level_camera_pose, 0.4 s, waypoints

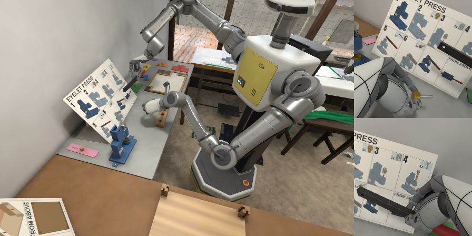R -216 530 892, -10 94 -33, -96 0 28, 6, tips 17 40 134, 25 63 135, 6 62 135, -11 47 61. L -123 611 735, -24 63 74, 88 -18 44, 5, tips 16 -36 133, 19 -65 135, 7 -49 68, -11 -46 60. Base. Camera 712, 5 69 72, 100 -7 0
R446632473490594467404500528006t500500500i500500500m500500500r500500500 L469653434476563574588482544005t500500500i500500500m500500500r500500500 B500500500

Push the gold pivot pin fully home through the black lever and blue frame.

R450627453492594467403501525000t493524490i498488495m499489494r500499500 L470647413461558571571470563000t504472488i503529486
